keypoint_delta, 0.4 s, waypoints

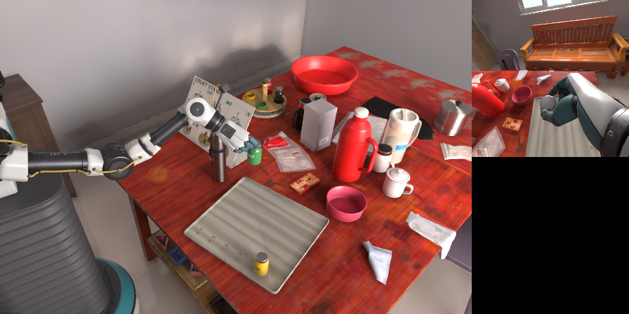R 59 736 958, 57 72 40, 57 0 -82, 19, tips 15 23 124, 16 69 125, 7 45 63, -10 42 56, -22 41 51. Base. Camera 1124, 0 64 77, 100 0 0

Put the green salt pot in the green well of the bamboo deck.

R500500501509500487491500512t502520495i502481495m500500500r500500500l500500500 B490619451
